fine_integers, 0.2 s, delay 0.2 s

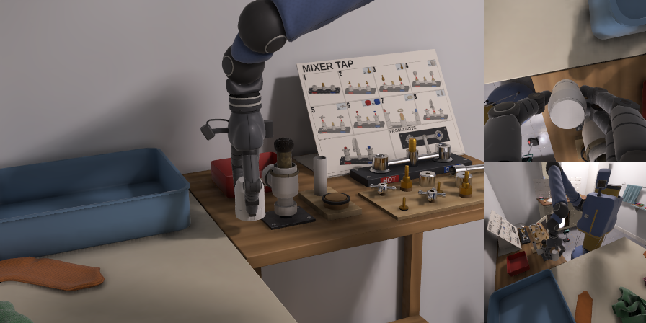R 805 93 80, 1 0 -100, 84 -54 1, 48, tips 0 -35 176, 15 35 178, -15 36 178. Base. Camera -66 778 513, 75 -58 -31, -62 -78 -5
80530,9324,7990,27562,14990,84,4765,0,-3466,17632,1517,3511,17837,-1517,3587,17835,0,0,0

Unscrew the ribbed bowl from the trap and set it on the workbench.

80511,9546,3988,27579,15001,50,3285,0,-2320,17383,1517,2528,17616,-1517,2632,17585,7,3,-1
